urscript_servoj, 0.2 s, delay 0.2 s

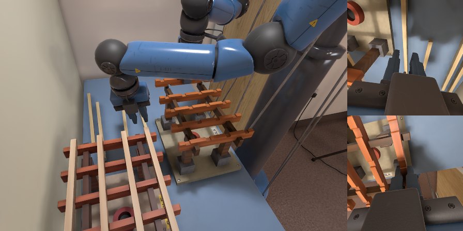R joints -39 -14 121 0 -107 40, 283 -50 952, 0 0 -100, 0 -100 0, 10. L joints -22 17 70 12 -97 102, 449 19 875, -25 -12 -96, 96 -20 -22, 23. Torso joints 816. Base. Camera 515 464 1299, -27 -69 -68, -95 30 8
servoj([-0.6850, -0.2454, 2.1084, -0.0004, -1.8631, 0.6896]) # right
rq_move(228) # right
servoj([-0.3811, 0.2975, 1.2176, 0.2073, -1.7009, 1.7734]) # left
rq_move(193) # left
set_torso([0.816])
set_base([0.000, 0.000, 0.0000])

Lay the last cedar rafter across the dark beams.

rq_move(255) # right
servoj([-0.3600, 0.2802, 1.0646, 0.2741, -1.5060, 1.9247]) # left
